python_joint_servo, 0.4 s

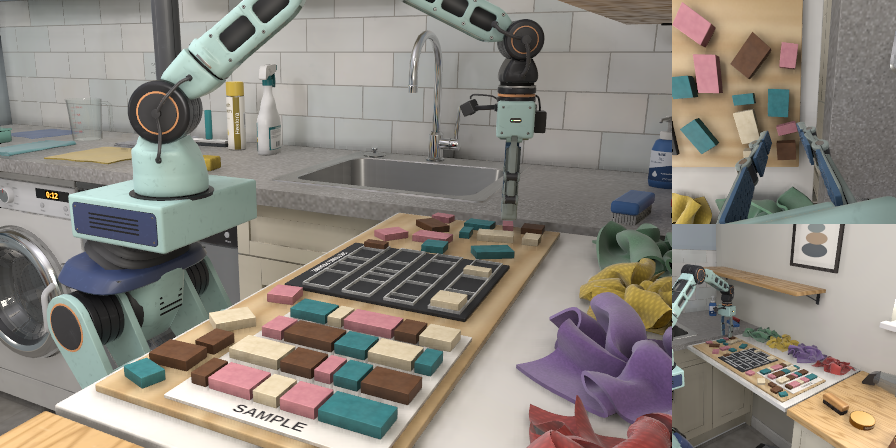R joints -26 44 0 72 0 64 11, 574 265 58, 0 0 -100, -26 97 -1, 47. Torso joints 347. Base. Camera 827 -864 325, -45 85 -26, 88 47 0
arm.servo_j([-0.457, 0.762, -0.004, 1.256, -0.003, 1.121, 0.197])
arm.gripper.move(0.047)
torso.move(0.347)
base.move(0.000, 0.000, 0.000)

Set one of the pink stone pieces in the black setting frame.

arm.servo_j([-0.470, 0.770, -0.010, 1.257, 0.004, 1.106, 0.239])
